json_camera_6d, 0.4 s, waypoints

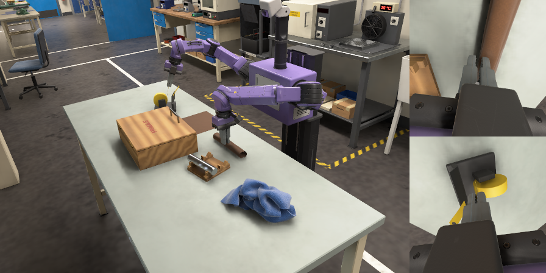R -195 -288 1801, -27 86 44, -96 -20 -20, 1. L 90 18 1440, 8 87 48, 86 -30 41, 8. Base. Camera 1644, -8 -87 -48
{"right": {"position": [-0.195, -0.288, 1.801], "rotation": [0.088, 0.475, -0.876, -0.959, -0.198, -0.204], "gripper": 0.001}, "left": {"position": [0.090, 0.018, 1.440], "rotation": [-0.499, -0.387, 0.775, 0.863, -0.302, 0.405], "gripper": 0.008}, "base": [0.000, 0.000, 0.000]}

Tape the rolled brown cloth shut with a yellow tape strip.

{"right": {"position": [-0.185, -0.306, 1.789], "rotation": [0.088, 0.475, -0.876, -0.959, -0.197, -0.203], "gripper": 0.000}, "left": {"position": [0.098, 0.010, 1.436], "rotation": [-0.499, -0.386, 0.776, 0.863, -0.303, 0.405], "gripper": 0.009}, "base": [0.000, 0.000, 0.000]}
